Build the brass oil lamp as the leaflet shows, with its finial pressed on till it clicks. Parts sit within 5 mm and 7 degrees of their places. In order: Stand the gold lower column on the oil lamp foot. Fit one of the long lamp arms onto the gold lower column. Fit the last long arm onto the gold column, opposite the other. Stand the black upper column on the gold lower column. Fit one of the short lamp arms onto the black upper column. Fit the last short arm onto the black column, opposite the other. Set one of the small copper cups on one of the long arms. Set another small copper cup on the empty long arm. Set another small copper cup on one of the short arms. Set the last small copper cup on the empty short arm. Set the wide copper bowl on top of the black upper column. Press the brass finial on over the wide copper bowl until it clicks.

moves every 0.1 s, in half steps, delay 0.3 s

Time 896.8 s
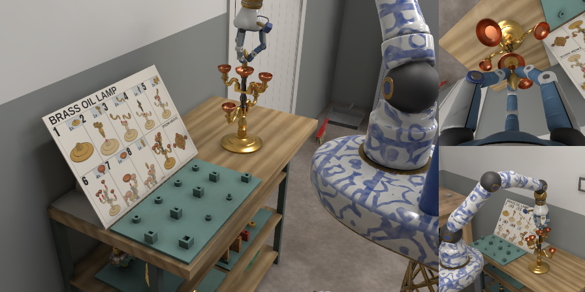C529 R520604568492600502400492501008t500490643i511507645m490507645e589519521

R500510500
R500510500
R501508498
R501506498
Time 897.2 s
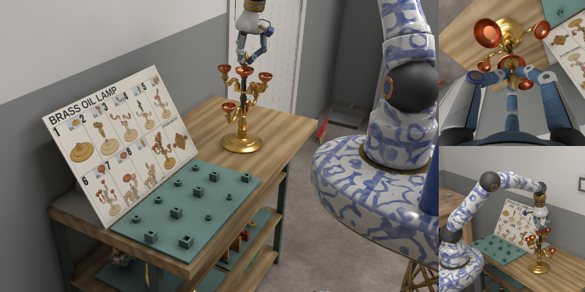C529 R519606568490599502401490501008t500490643i511507645m490507645e589519522

R500504500t501534472m543474442
R499504502
R500504500
R500504500
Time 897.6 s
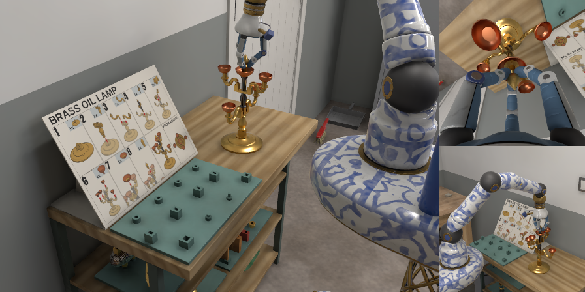C529 R520608568490599502401490501008t500490643i511507645m490507645e589519522

hold
R500504500
R500506500
R500508500
